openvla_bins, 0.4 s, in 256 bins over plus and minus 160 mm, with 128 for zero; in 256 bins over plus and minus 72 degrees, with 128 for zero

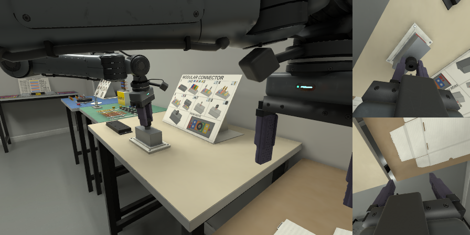R 162 68 228, 2 97 25, 50 21 -84, 94. L -116 11 688, 9 92 39, 36 -39 85, 32. Base. Camera 280, -2 -97 -25

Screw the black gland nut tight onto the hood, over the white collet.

128 128 128 128 128 128 255 129 130 130 128 128 128 2 128 128 128
